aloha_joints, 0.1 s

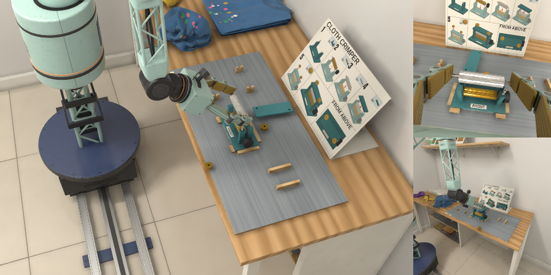R joints 73 54 122 106 53 5, 491 -606 147, 81 -1 -58, -2 -100 0, 135. Torso joints 221. Base. Camera -24 -1633 1385, 23 58 -78, 94 -35 2
[1.270, 0.949, 2.128, 1.844, 0.931, 0.082, 0.77, 0.221, 0.000, 0.000, 0.000]

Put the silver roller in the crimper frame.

[1.263, 0.956, 2.121, 1.871, 0.936, 0.072, 0.71, 0.221, 0.000, 0.000, 0.000]
